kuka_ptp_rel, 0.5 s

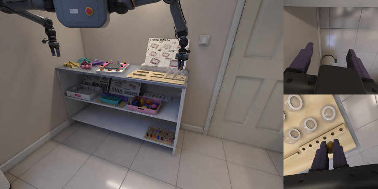R joints 52 112 -115 86 -30 16 -69, 43 -733 935, 0 -1 -100, -65 -76 1, 15. L joints 86 89 -110 121 -69 -12 87, 301 450 991, 0 0 -100, -53 -85 0, 76. Torso joints 712. Base. Camera -1108 -375 1239, 90 -2 -44, -2 -100 1

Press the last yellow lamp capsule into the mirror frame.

R: PTP_REL {A1 2.66, A2 1.24, A3 6.10, A4 18.92, A5 -7.29, A6 -15.61, A7 14.18}
R: GRIP(0.0)
L: PTP_REL {A1 -0.03, A2 -0.04, A3 -0.03, A4 -0.04, A5 0.07, A6 -0.02, A7 -0.01}
